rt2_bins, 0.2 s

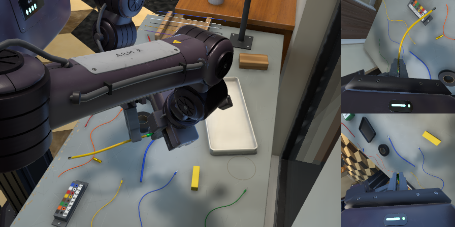R 386 -78 149, -46 25 -85, 56 -66 -50, 6. L 346 -98 149, 29 -42 -86, -55 66 -51, 4. Base. Camera 545 -538 699, -19 67 -71, 96 27 0

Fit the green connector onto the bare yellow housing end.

0 127 127 128 128 128 128 254 128 128 128 128 128 128 254 128 128 128
